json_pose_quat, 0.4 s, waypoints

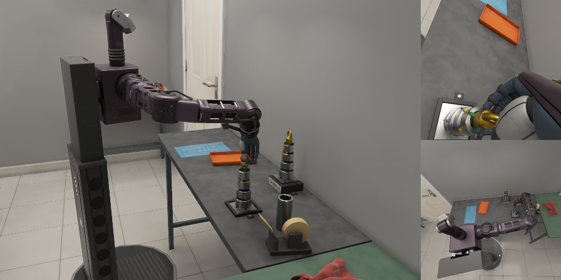R 329 -513 981, -18 -20 -96, 62 73 -27, 24, tips 12 20 105, 18 57 106, 3 56 105, -10 58 102, -23 57 91. Base. Camera -346 -1451 1478, 47 82 -34, 87 -50 1
{"arm": {"position": [0.329, -0.513, 0.981], "rotation": [0.048, -0.341, -0.930, 0.127], "gripper": 0.024, "thumb": [0.012, 0.020, 0.105], "index": [0.018, 0.057, 0.106], "middle": [0.003, 0.056, 0.105], "ring": [-0.010, 0.058, 0.102], "little": [-0.023, 0.057, 0.091]}, "base": [0.000, 0.000, 0.000]}

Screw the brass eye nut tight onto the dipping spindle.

{"arm": {"position": [0.328, -0.513, 0.980], "rotation": [0.039, -0.279, -0.950, 0.132], "gripper": 0.004, "thumb": [0.017, 0.055, 0.089], "index": [0.017, 0.037, 0.098], "middle": [0.004, 0.046, 0.101], "ring": [-0.010, 0.050, 0.102], "little": [-0.023, 0.052, 0.091]}}
